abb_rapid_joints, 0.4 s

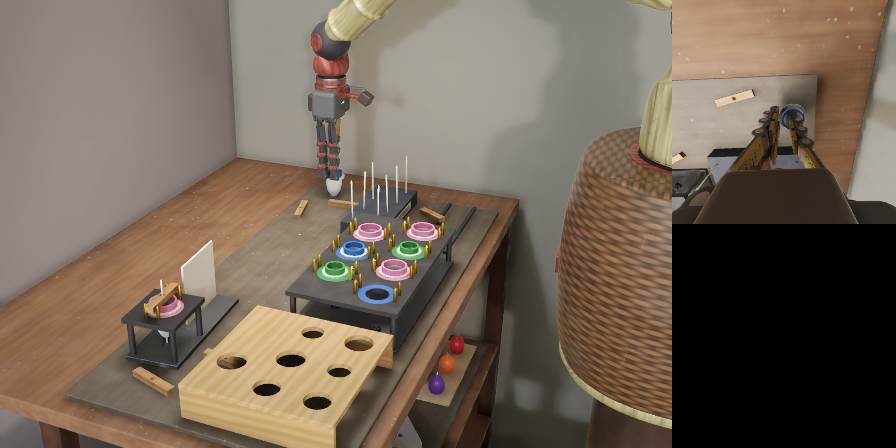R joints 26 63 21 44 0 52 -26, 735 -340 76, 0 1 -100, 0 -100 -1, 15. Torso joints 419. Base. Camera 89 1158 687, 36 -84 -41, -92 -39 0
MoveAbsJ [25.9,63.4,20.6,44.3,0.4,51.7,-26.2], vmax, fine, tool0;
g_MoveTo 15.0;
Set_torso [419.3];
Set_base [0.0,0.0,0.0];

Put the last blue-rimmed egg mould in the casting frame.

MoveAbsJ [25.9,63.4,20.6,44.3,0.4,51.7,-26.3], vmax, fine, tool0;
g_MoveTo 0.0;
